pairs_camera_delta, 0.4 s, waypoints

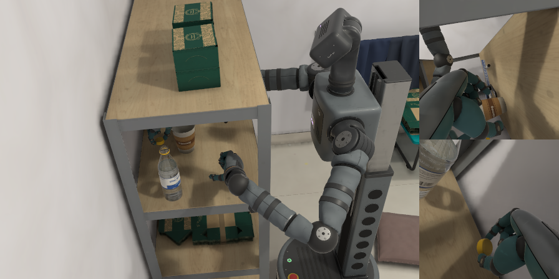R -177 1 1464, -7 64 77, -84 38 -39, 16, tips 15 24 124, 15 66 125, 7 44 66, -10 42 58, -21 40 53. L 30 100 1367, -62 12 77, -59 58 -56, 35, tips 15 -13 124, 15 -81 126, 6 -44 74, -10 -40 66, -21 -39 60. Camera 1030, -8 -76 -64

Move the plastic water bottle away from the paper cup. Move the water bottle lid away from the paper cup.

R: position x=+66 y=+49 z=-18 rotation rx=-0.5 ry=-7.6 rz=-7.1 grip=-15 thumb thumb_x=+0 thumb_y=+10 thumb_z=-1 index index_x=+1 index_y=-10 index_z=-2 middle middle_x=+0 middle_y=+1 middle_z=-1 ring ring_x=+0 ring_y=+1 ring_z=-1 little little_x=+0 little_y=+1 little_z=-1 | L: position x=+0 y=+0 z=+0 grip=+1 thumb thumb_x=+0 thumb_y=+0 thumb_z=+1 index index_x=+0 index_y=+0 index_z=+0 middle middle_x=+0 middle_y=+0 middle_z=+0 ring ring_x=+0 ring_y=+0 ring_z=+0 little little_x=+0 little_y=+0 little_z=+0
